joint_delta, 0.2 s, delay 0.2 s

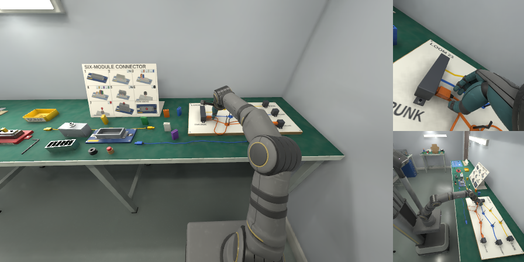R joints 18 30 33 71 -31 48 40, 634 39 44, 5 14 -99, 96 -29 0, 23, tips 10 21 104, 18 56 105, 3 58 105. Torso joints 275. Base. Camera 24 156 475, 75 -2 -66, -3 -100 0

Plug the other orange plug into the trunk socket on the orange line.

R498501497497499504506495t503504500i500499500m501496500 B500500500
